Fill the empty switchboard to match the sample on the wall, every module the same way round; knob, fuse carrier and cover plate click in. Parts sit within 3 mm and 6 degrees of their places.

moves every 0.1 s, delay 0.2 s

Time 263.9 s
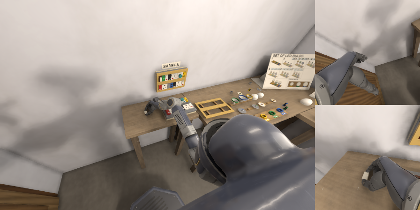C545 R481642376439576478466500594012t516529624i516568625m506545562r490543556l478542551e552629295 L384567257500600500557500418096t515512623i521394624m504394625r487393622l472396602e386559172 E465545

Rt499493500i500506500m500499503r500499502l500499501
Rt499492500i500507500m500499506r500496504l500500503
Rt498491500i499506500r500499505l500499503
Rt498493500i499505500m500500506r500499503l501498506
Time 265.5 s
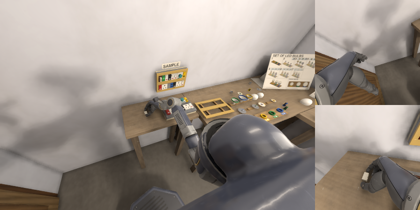C545 R481642376439576478466500594025t516519625i515574626m506544573r490540565l479540559e552629296 L384567257500600500557500418096t515512623i521394624m504394625r487393622l472396602e386559172 E465545

R500501499501499498500t498498500i500501500
R499501499502499495500t498499500
R499500499503500491500t498500500
R498499498504500488500t497501500i499499499
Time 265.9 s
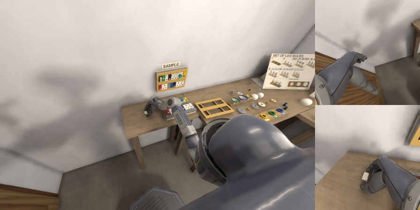C545 R481642376440577478465500594029t516516625i515576626m506544574r490540566l478539559e552629296 L384567258500600500557500418096t515512623i521394624m504394625r487393622l472396602e386559172 E465545

R498498498505500486500
R498498499506500485500t497502500
R498498499506501485500t497502500i500499500
R497498498505500486500
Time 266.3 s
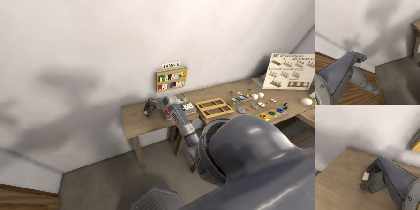C545 R481642376454587483465500594028t515517625i514575625m506544574r490540566l478539559e552628299 L384567258500600500557500418096t515512623i521394624m504394625r487393622l472396602e386559172 E465545

R497497499505500486500t498503500e500492515
R498497499506500486500t500502500
R498497498506500486500t502501500
R497498498505500486500
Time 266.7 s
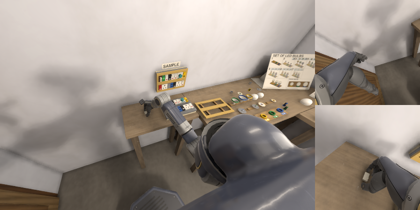C545 R480641376475596491466500594025t513519625i515575625m506544574r490540566l478539559e552625304 L384567257500600500557500418096t515512623i521394624m504394625r487393622l472396602e387559172 E465545

R497498499505500485500
R497498499505500485500
R497499498505500486500
R498500498506500486500
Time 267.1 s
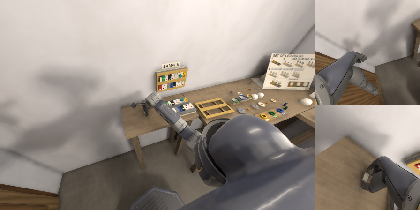C545 R480641376494600498466500594024t514520625i515575625m506544574r490540566l478539559e549622310 L384567257500600500557500418096t515512623i521394624m504394625r487393622l472396602e387559172 E465545

R498500498506500486500
R498501499505500486500e490490514
R498501499505500486500
R498501499505500486500
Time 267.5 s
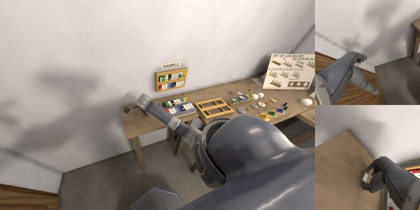C545 R479641375519598507466500594024t515520625i515575625m506544574r490540566l478539559e545619316 L384567257500600500557500418096t515512623i521394624m504394625r487393622l472396602e387559172 E465545

R498501498505500486500
R498501498505500485500
R498502498505500485500
R498502499505500486500
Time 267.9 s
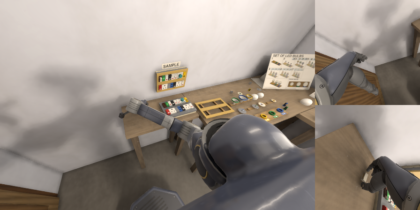C545 R479641375540590515466500594024t515520625i515575625m506544574r490540566l478539559e540615321 L384567257500600500557500418096t515512623i521394624m504394625r487393622l472396602e387559172 E465545

R499501499505500486500
R499501499505500487500
R499502499505500489500
R500502498503500490500
